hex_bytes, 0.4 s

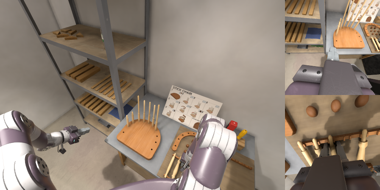R 296 967 308, 0 100 1, 85 0 -53, 28. L -341 700 423, 53 57 63, 75 3 -66, 0. Base. Camera 1774, 0 69 73, 100 0 0

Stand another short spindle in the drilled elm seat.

800800800800800800FFF800800800800800800FEF800800800
